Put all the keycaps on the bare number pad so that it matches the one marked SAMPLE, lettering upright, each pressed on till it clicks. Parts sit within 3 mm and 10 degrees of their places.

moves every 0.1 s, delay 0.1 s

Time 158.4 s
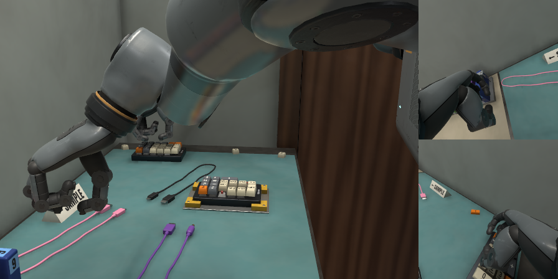C515 R462576521507594466400507498013t517526608i526566609m506544575r487540566e563499518 L453563380500600500599500515009t517472608i526436609m506456574r487460567e512493301

R488500517497524500500
R488501517497525500500
R487501517498525501500e488486492
R488502516498524501500e485483488
R488501516498525500500
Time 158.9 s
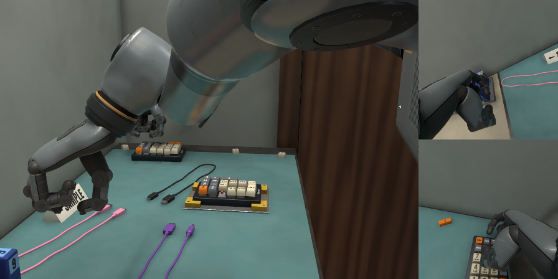C515 R455576531490592462410508542013t517526608i526566609m506544575r487540566e561495515 L453563380500600500599500515009t517472608i526436609m506456574r487460567e512493301

R488502516498525500500
R488502517498525501500e476487478
R488502518499525501500e475492477
R488501518499525501500e478497479
R487500517499525501500e484504485
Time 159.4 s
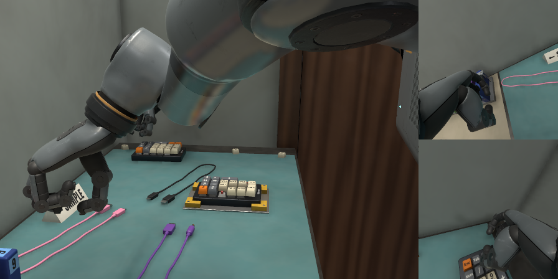C515 R448576540472590467437509577013t517526608i526566609m506544575r487540566e550488506 L453563380500600500599500515009t517472608i526436609m506456574r487460567e512493301

R487500517499524501500e487511490
R488501516500522501500e489515493
R490503514500520501500e492517495
R493507510500514501500e493519498
R496512506500509502500e496518500
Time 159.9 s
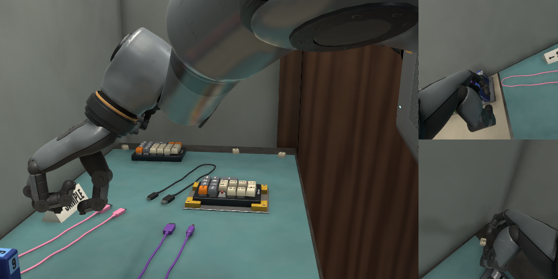C515 R441576549459589481474509596013t517526608i526566609m506544575r487540566e543493501 L453563380500600500599500515009t517472608i526436609m506456574r487460567e512493301

R498511503e500514502
R500507501e502508503
R500502501500500500500
hold
hold
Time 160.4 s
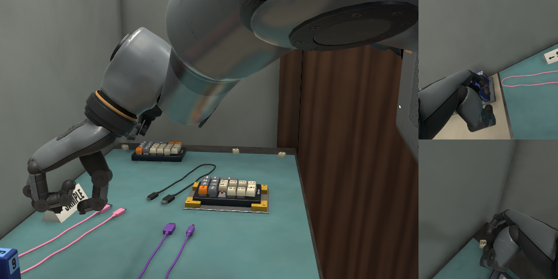C515 R440581551456588484482508598013t517526608i526566609m506544575r487540566e543500502 L453563380500600500599500515009t517472608i526436609m506456574r487460567e512493301

hold
R494506499
R489511498e494524495
R492515498e497525497 Le500500500
R498514501e499518499
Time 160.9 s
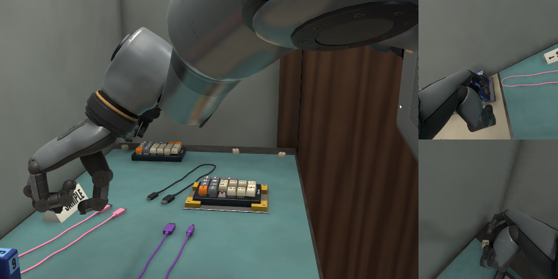C515 R438583550456588484481509598013t517526608i526566609m506544575r487540566e541505500 L453563380500600500599500515009t517472608i526436609m506456574r487460567e512493301

R500511500e501512499
R500507500t500503500i500498500e501510500
Rt500505500i500495500e501505500
R500501500
Ri500495500
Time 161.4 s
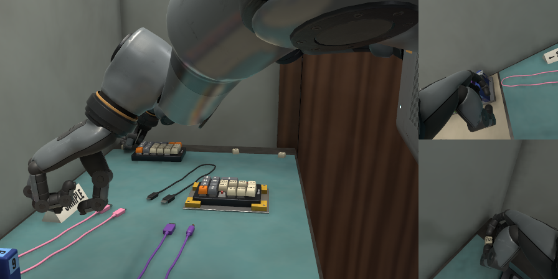C515 R437588550456588484482509598010t517528608i526564609m506544575r487540566e541511500 L453563380500600500599500515009t517472608i526436609m506456574r487460567e512493301

Ri500495500
Rt500501500i500495500
Rt500498500i500500499m500500499
Rt500501498i500498498m500500497r500500498
R500499500r500500497
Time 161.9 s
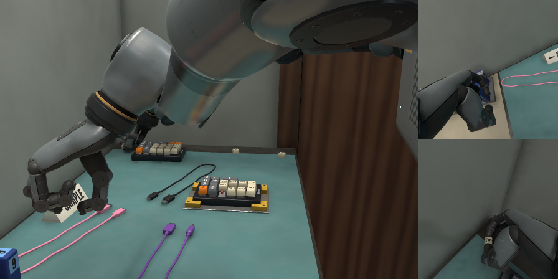C515 R437588550456588484482509598006t517529608i525559609m506544575r487540566e541511500 L453563380500600500599500515009t517472608i526436609m506456574r487460567e512493301

R500496500t501504498i500497499m500500497
R500491500t501503499m500500497r500500497
R500486500m500500497r500500497e505493507
R500482499500499500500m500500497
R502477496500497500500t500504499i500497499m500500497r500500497
